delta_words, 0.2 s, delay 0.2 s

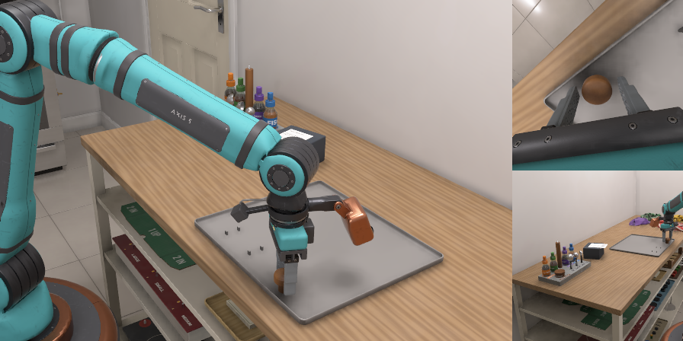R 56 647 880, 0 100 0, -15 0 99, 60. Base. Camera 680, 0 44 90, 100 0 0

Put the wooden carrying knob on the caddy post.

R down 1 close 30 B500500500
